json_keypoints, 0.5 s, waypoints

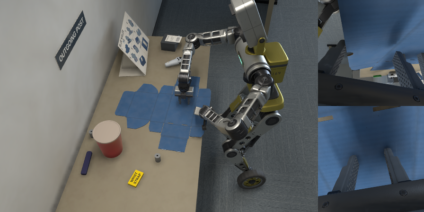R 424 -39 15, 0 0 -100, -97 24 0, 43. L 331 74 26, -1 -67 -74, 93 -29 24, 76. Base. Camera 572 1340 1501, 1 -68 -73, -99 8 -8
{"right": {"points": [424.0, -39.5, 135.0, 454.6, -47.1, 15.0, 393.4, -31.7, 15.0]}, "left": {"points": [332.4, 154.3, 114.8, 375.2, 60.3, 37.2, 286.2, 88.1, 13.9]}, "base": [0.0, 0.0, 0.000]}

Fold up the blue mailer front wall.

{"right": {"points": [420.9, -39.3, 125.9, 451.1, -47.0, 5.7, 389.2, -31.6, 6.1]}, "left": {"points": [366.4, 148.6, 164.3, 396.2, 55.0, 85.6, 324.8, 76.6, 69.7]}, "base": [-0.5, 0.0, 0.000]}
